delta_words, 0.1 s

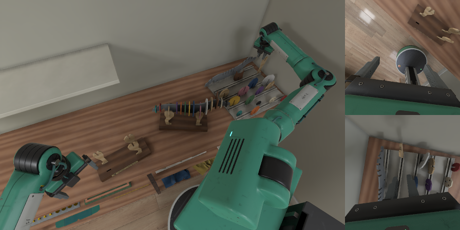R 538 765 941, 22 95 22, 70 0 -72, 22. L -335 614 148, 1 100 0, 62 0 78, 110. Base. Camera 994, -3 83 55, 100 4 0

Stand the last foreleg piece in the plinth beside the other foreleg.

R right 37 down 8 away 34 tipaway 1 cw 9 tipright 1 L right 0 tipaway 0 B500500500
